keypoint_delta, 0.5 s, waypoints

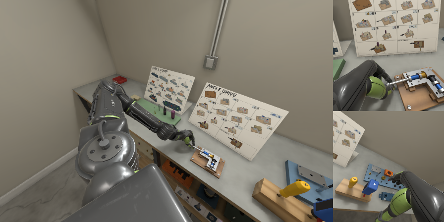R 466 279 5, 0 100 0, 82 0 57, 96, tips 15 -12 123, 21 106 124, 4 106 125, -13 107 122, -28 104 102. L 150 563 361, 47 83 -30, -54 0 -84, 0, tips 16 -37 124, 16 -55 125, 6 -45 63, -10 -43 56, -22 -41 52. Base. Head 55 40. Camera 593, 0 64 77, 100 0 0

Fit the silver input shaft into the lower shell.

R500500500500500500500500500t500500500 L506499495501500501501500501t500493498i501506498m500500500r500501501l500500500 B500500500 E496500
